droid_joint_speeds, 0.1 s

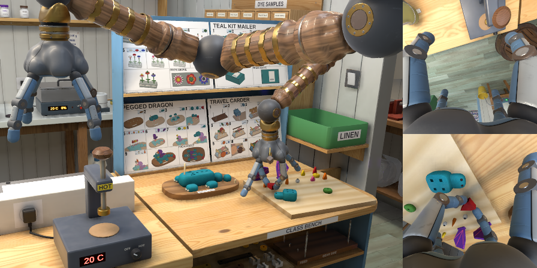R joints 58 86 -131 115 65 -64 88, 501 -359 911, -5 -14 -99, 93 -37 0, 26, tips 0 -23 179, 137 0 166, 0 23 179, -140 0 162. L joints -24 76 70 98 -77 -111 20, 676 449 1257, 0 0 -100, 0 -100 0, 195, tips 0 110 179, 110 0 179, 0 -110 179, -110 0 179. Torso joints 521. Base. Camera -66 1056 1490, 51 -82 -26, -84 -54 4

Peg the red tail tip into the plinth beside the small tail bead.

[0.04, 0.03, 0.36, -0.09, 0.40, -0.25, 0.51, 0.94, 0.000, 0.000, 0.000, 0.000, 0.000, 0.000, 0.000, -0.014, -0.001, 0.022, 0.000, 0.018, 0.00, 0.00, 0.00, -0.01, 0.00, 0.00, 0.01, 0.00, 0.000, 0.000, 0.000, 0.000, 0.000, 0.000, 0.000, 0.000, 0.000, 0.000, 0.000, 0.000, -0.001, 0.000, 0.000, 0.00]
